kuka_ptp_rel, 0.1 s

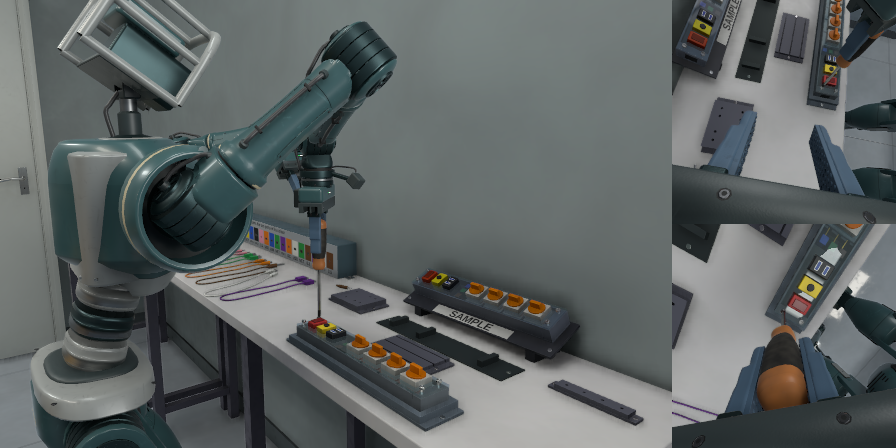R joints 135 23 -122 116 -54 66 120, 356 -72 1052, -1 -1 -100, -73 -68 1, 29. L joints 102 51 -87 100 -53 69 -42, 457 105 1121, -1 -66 -75, -100 1 0, 50. Torso joints 398. Base. Camera -197 -939 1288, 56 81 -18, 82 -57 -1

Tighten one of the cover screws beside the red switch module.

R: PTP_REL {A1 -1.10, A2 0.62, A3 1.42, A4 -0.10, A5 -1.05, A6 1.14, A7 -10.24}
R: GRIP(0.0)
L: PTP_REL {A1 0.04, A2 -0.04, A3 0.02, A4 -0.10, A5 0.05, A6 0.07, A7 -0.01}
